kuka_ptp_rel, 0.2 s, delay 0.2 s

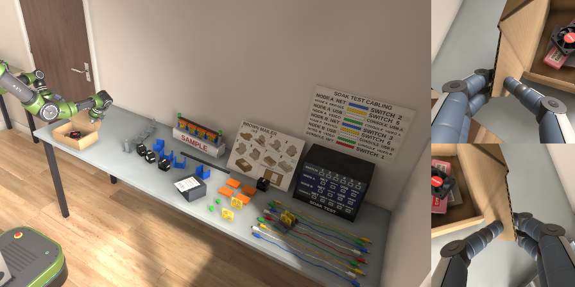R joints 7 27 59 31 -101 -9, 674 -157 171, 49 48 -72, 87 -26 42, 0, tips 0 -8 144, 12 8 146, -12 8 146. L joints 5 27 60 32 -100 -7, 674 145 171, 49 -48 -72, -87 -26 -42, 0, tips 0 8 145, 12 -8 147, -12 -7 147. Torso joints 797. Base. Camera -553 -1536 1143, 77 35 -54, 46 -89 7

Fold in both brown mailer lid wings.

R: PTP_REL {A1 -0.30, A2 -5.49, A3 7.95, A4 2.19, A5 2.43, A6 7.22}
L: PTP_REL {A1 -0.44, A2 -5.76, A3 8.37, A4 2.12, A5 2.97, A6 7.02}
